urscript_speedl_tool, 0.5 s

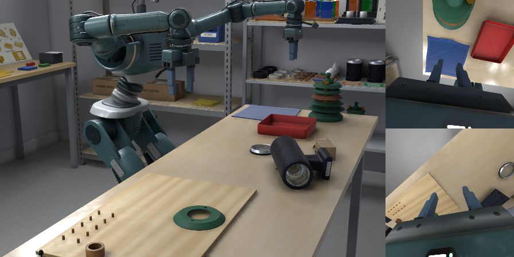R -36 307 1556, 0 100 0, 73 0 69, 60. L 422 301 2219, 0 100 -1, -44 -1 -90, 32. Base. Camera 1311, 0 27 96, 100 1 0

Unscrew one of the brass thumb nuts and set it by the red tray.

speedl(in_tool([0.000, 0.000, 0.000, 0.00, 0.00, 0.00]), a=5) # right
rq_move(115) # right
speedl(in_tool([0.000, 0.000, 0.000, 0.00, 0.00, 0.00]), a=5) # left
rq_move(180) # left
set_base([0.018, 0.117, -0.216])
